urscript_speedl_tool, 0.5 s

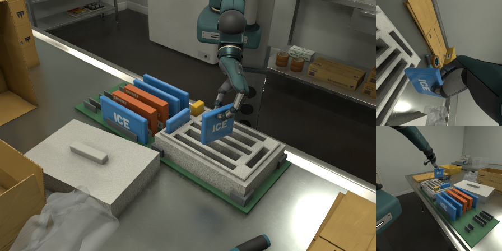R 94 515 743, -49 82 -31, 55 1 -84, 12, tips 16 34 124, 22 61 125, 4 62 125. Base. Camera 745, 1 60 80, 100 -2 0

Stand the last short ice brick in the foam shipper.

speedl(in_tool([0.000, 0.000, 0.000, 0.00, 0.00, 0.00]), a=5)
rq_move(254)
set_thumb([0.000, 0.000, 0.000])
set_index([0.000, 0.000, 0.000])
set_middle([0.000, 0.000, 0.000])
set_base([0.188, 0.023, 0.499])
